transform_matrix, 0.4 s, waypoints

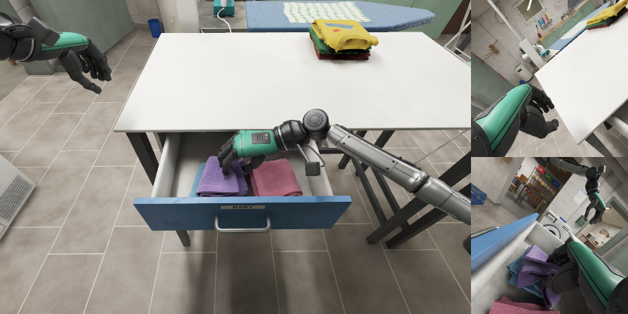R 474 5 836, -1 41 -91, -1 91 41, 17, tips 15 30 125, 21 63 126, 4 63 125, -13 62 122, -28 63 109. L 589 299 1014, 19 -11 -97, -96 20 -21, 22, tips 15 -28 125, 21 -65 125, 4 -66 125, -13 -66 122, -27 -69 109. Base. Head 0 42. Camera 140 0 1284, 65 0 -76, 0 -100 0
right matrix: -1.000 -0.009 -0.006 0.474 -0.011 0.911 0.413 0.005 0.002 0.413 -0.911 0.836; gripper: 0.017; thumb: 0.015 0.030 0.125; index: 0.021 0.063 0.126; middle: 0.004 0.063 0.125; ring: -0.013 0.062 0.122; little: -0.028 0.063 0.109
left matrix: -0.220 -0.956 0.195 0.589 -0.973 0.201 -0.111 0.299 0.067 -0.214 -0.975 1.014; gripper: 0.022; thumb: 0.015 -0.028 0.125; index: 0.021 -0.065 0.125; middle: 0.004 -0.066 0.125; ring: -0.013 -0.066 0.122; little: -0.027 -0.069 0.109
base: 0.000 0.000 0.000
head: -0.002 0.734

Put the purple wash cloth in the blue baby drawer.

right matrix: -1.000 -0.009 -0.005 0.473 -0.010 0.933 0.360 -0.013 0.001 0.360 -0.933 0.840; gripper: 0.032; thumb: 0.014 0.022 0.123; index: 0.021 0.070 0.125; middle: 0.004 0.070 0.125; ring: -0.013 0.070 0.122; little: -0.028 0.071 0.109
left matrix: -0.219 -0.956 0.195 0.589 -0.973 0.201 -0.111 0.299 0.067 -0.214 -0.975 1.014; little: -0.027 -0.068 0.109
